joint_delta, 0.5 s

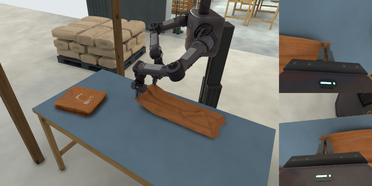R joints 73 13 -110 98 -73 -27 121, 363 -26 90, 12 -8 -99, -81 57 -14, 7. L joints 56 38 -77 84 -68 -25 1, 503 163 91, 12 -9 -99, 81 -57 15, 7. Torso joints 865. Base. Camera 480 1378 962, 1 -82 -57, -100 0 -1

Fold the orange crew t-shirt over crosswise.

R623504440539507554535499 L537473523489503503502498 T501 B500500500
